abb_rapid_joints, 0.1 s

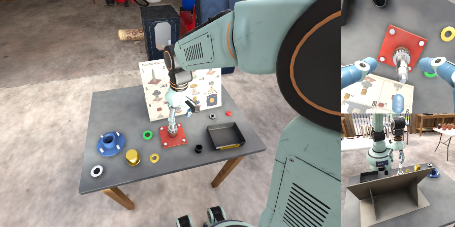R joints -11 8 106 -3 56 -69, 416 78 181, 0 -1 -100, 15 99 -1, 63, tips 0 -40 147, 34 20 147, -34 20 146. Torso joints 228. Base. Camera 50 193 650, 62 -15 -77, -23 -97 0
MoveAbsJ [-11.0,8.2,106.4,-2.8,55.8,-69.3], vmax, fine, tool0;
g_MoveTo 63.2;
Set_thumb [0.0,-39.9,146.7];
Set_index [34.1,19.8,146.8];
Set_middle [-34.2,19.9,146.4];
Set_torso [227.5];
Set_base [0.0,0.0,0.0];

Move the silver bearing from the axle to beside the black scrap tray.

MoveAbsJ [-12.1,13.2,105.7,-2.8,51.2,-68.0], vmax, fine, tool0;
g_MoveTo 63.4;
Set_thumb [0.0,-39.7,146.4];
Set_index [34.2,19.8,146.7];
Set_middle [-34.2,19.6,146.3];
Set_base [-0.1,-0.1,0.0];
